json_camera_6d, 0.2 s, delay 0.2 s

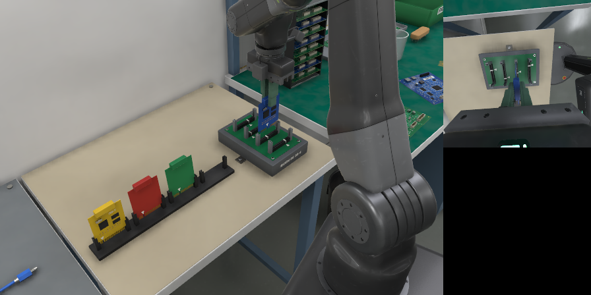R 119 -120 1020, 5 77 64, 67 45 -59, 11. Camera 733, -5 -77 -64
{"arm": {"position": [0.119, -0.120, 1.020], "rotation": [0.741, -0.455, 0.494, 0.670, 0.447, -0.593], "gripper": 0.011}}

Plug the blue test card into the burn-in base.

{"arm": {"position": [0.120, -0.100, 1.037], "rotation": [0.741, -0.455, 0.494, 0.670, 0.447, -0.593], "gripper": 0.000}}
